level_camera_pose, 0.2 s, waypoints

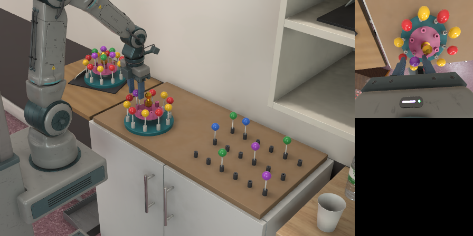R -138 832 1496, 1 100 6, 68 4 -74, 44. Base. Camera 976, 1 53 85, 100 -1 0
R465708624501600506568504426044 B500500500

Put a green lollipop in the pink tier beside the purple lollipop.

R466703624500600506567504426044
